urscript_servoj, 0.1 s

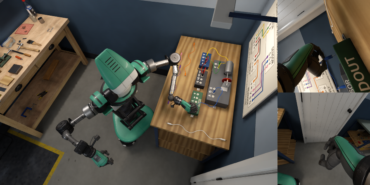R joints 118 103 -74 115 105 -80 28, 415 -394 231, 0 35 -94, 100 -8 -3, 10, tips 18 29 107, 17 65 108, 6 44 74, -10 40 66, -22 39 59. L joints 109 68 -118 125 -11 -77 28, 583 336 101, 55 82 -16, -83 55 -10, 0, tips 17 -38 106, 20 -53 108, 6 -45 63, -11 -43 56, -22 -41 51. Torso joints 183. Base. Camera 756 -287 1347, -43 27 -86, 69 72 -11
servoj([2.0520, 1.7924, -1.2858, 2.0106, 1.8348, -1.4038, 0.4859]) # right
rq_move(229) # right
set_thumb([0.018, 0.029, 0.107]) # right
set_index([0.017, 0.065, 0.108]) # right
set_middle([0.006, 0.044, 0.074]) # right
set_ring([-0.010, 0.040, 0.066]) # right
set_little([-0.022, 0.039, 0.059]) # right
servoj([1.8964, 1.1936, -2.0558, 2.1883, -0.1927, -1.3371, 0.4923]) # left
rq_move(255) # left
set_thumb([0.017, -0.038, 0.106]) # left
set_index([0.020, -0.053, 0.108]) # left
set_middle([0.006, -0.045, 0.063]) # left
set_ring([-0.011, -0.043, 0.056]) # left
set_little([-0.022, -0.041, 0.051]) # left
set_torso([0.183])
set_base([0.000, 0.000, 0.0000])

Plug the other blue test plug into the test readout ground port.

set_index([0.017, 0.064, 0.108]) # right
set_little([-0.021, 0.039, 0.059]) # right
servoj([1.8885, 1.1929, -2.0583, 2.1874, -0.2016, -1.3394, 0.4992]) # left
set_thumb([0.018, -0.043, 0.103]) # left
set_index([0.020, -0.049, 0.105]) # left
set_little([-0.021, -0.041, 0.051]) # left
set_base([0.000, 0.000, 0.0004])
